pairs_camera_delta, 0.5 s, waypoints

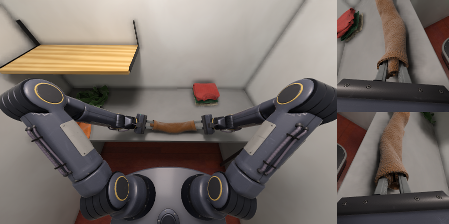R 161 85 722, -76 14 64, -18 -98 1, 22. L -92 84 725, 76 15 63, -19 98 0, 22. Base. Head 0 52. Camera 1468, 0 -61 -79

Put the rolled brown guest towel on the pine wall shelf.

R: position x=+29 y=-4 z=-25 rotation rx=+0.1 ry=-0.2 rz=+0.0 | L: position x=-29 y=-5 z=-25 rotation rx=+0.1 ry=+0.3 rz=+0.1 grip=-1 | base forward=+0 left=-1 turn_left=+0.0 | head pan=+0.2 tilt=-0.1
